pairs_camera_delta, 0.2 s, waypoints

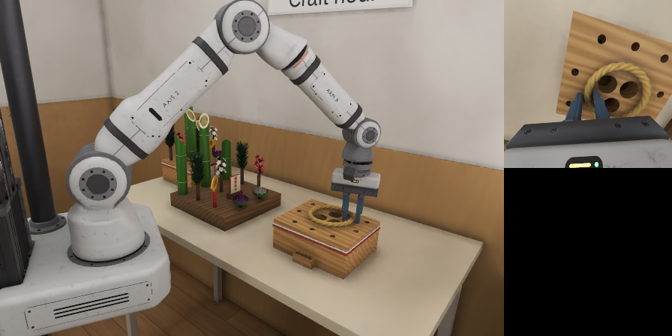R 255 126 933, -2 95 31, -93 -13 35, 20. Base. Camera 507, 1 -95 -31

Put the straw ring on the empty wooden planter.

position x=+0 y=+0 z=+0 rotation rx=+0.1 ry=+0.0 rz=+0.1 grip=+6 | base forward=+0 left=+0 turn_left=+0.0
